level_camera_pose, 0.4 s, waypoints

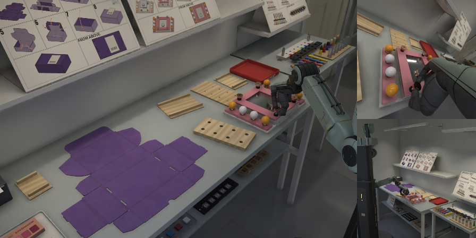R 380 761 1152, 0 100 1, -8 -1 100, 10, tips 23 35 129, 24 76 131, 8 53 76, -13 51 68. Base. Camera 1623, -1 57 82, 100 2 0
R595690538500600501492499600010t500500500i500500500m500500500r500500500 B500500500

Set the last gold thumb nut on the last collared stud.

R595692538501600502492498600000t500503499i501496498
